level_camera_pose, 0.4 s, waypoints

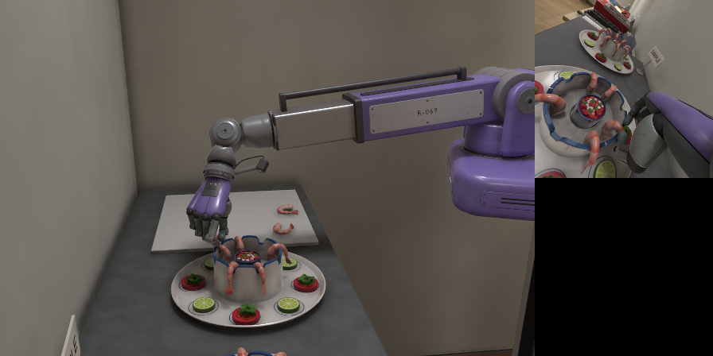R -107 448 924, 0 100 0, -27 0 -96, 0, tips 18 34 103, 19 61 104, 7 32 74, -8 29 67, -18 31 59. Base. Camera 532, 0 31 95, 100 1 0
R473612481500600500473500404000t500500500i500500500m500500500r500500500l500500500 B500500500

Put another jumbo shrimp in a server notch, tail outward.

R473612481500600500473500404009t500494501i499507501m500502510r499501509l500501509
